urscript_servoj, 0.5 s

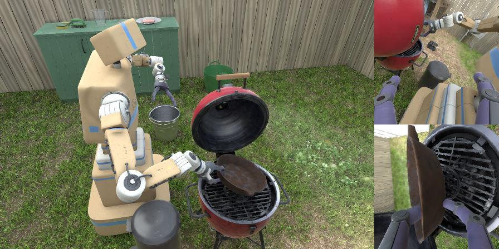R joints 21 66 -26 115 -36 -35 -96, 489 -380 602, 70 12 -70, -69 -13 -71, 8, tips 0 -7 144, 0 18 146. L joints 44 62 -40 145 -44 6 -166, 274 80 759, 5 -91 -40, -83 -26 49, 126, tips 0 75 146, 0 -74 147. Torso joints 235. Camera 219 -1079 1478, 13 78 -61, 99 -16 -1
servoj([0.3611, 1.1487, -0.4451, 2.0125, -0.6288, -0.6066, -1.6774]) # right
rq_move(238) # right
set_thumb([0.000, -0.007, 0.144]) # right
set_index([0.000, 0.018, 0.146]) # right
servoj([0.7649, 1.0811, -0.6906, 2.5291, -0.7721, 0.0985, -2.9006]) # left
rq_move(0) # left
set_thumb([0.000, 0.075, 0.146]) # left
set_index([0.000, -0.074, 0.147]) # left
set_torso([0.235])

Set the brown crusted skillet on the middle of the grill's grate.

servoj([0.3040, 1.2395, -0.4661, 2.0861, -0.4006, -0.5904, -1.7226]) # right
rq_move(255) # right
set_thumb([0.000, 0.010, 0.134]) # right
set_index([0.000, -0.021, 0.128]) # right
servoj([0.8369, 1.1304, -0.8011, 2.5312, -0.6891, 0.0988, -2.9102]) # left
set_torso([0.179])
